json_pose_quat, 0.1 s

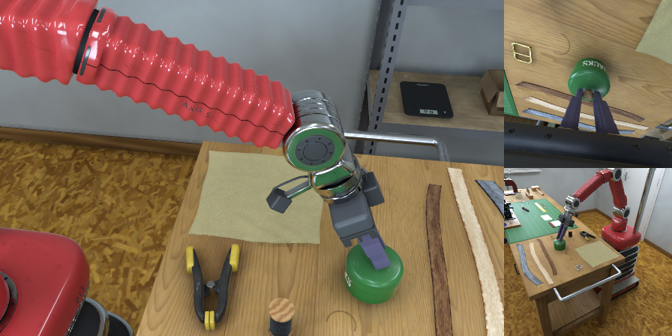R 711 117 80, 45 7 -89, -17 99 -1, 22. Camera 585 -366 682, -11 73 -67, 99 14 -1
{"arm": {"position": [0.711, 0.117, 0.080], "rotation": [0.233, -0.082, 0.969, 0.016], "gripper": 0.022}}

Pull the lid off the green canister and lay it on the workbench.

{"arm": {"position": [0.711, 0.118, 0.080], "rotation": [0.234, -0.082, 0.969, 0.017], "gripper": 0.000}}
